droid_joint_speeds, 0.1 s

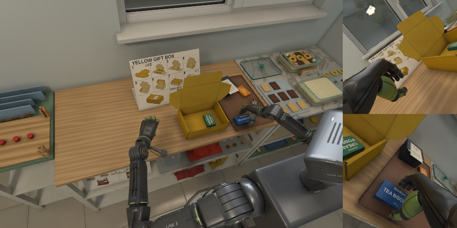R joints 22 44 -31 118 26 -80 41, 465 -230 38, 0 0 -100, 100 1 0, 73, tips 15 3 125, 21 92 126, 4 91 125, -13 92 122, -28 93 108. L joints -3 58 0 106 95 -29 -39, 500 322 117, 49 -30 -82, -70 42 -58, 25, tips 15 -27 125, 22 -67 125, 4 -67 126, -13 -67 121, -27 -70 109. Torso joints 392. Base. Camera -2 466 980, 53 -24 -82, -31 -95 7

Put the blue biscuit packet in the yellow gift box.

[-0.06, -0.01, -0.02, -0.07, -0.06, 0.11, 0.00, 0.23, 0.000, 0.000, 0.000, 0.000, 0.000, 0.000, 0.000, 0.000, 0.000, 0.000, 0.000, 0.000, 0.000, 0.000, 0.000, 0.00, 0.00, 0.00, 0.00, 0.00, 0.00, 0.00, 0.74, 0.000, 0.000, 0.000, 0.000, 0.000, 0.000, 0.000, 0.000, 0.000, 0.000, 0.000, 0.000, 0.000, 0.000, 0.000, 0.000, 0.000, 0.000, 0.00]
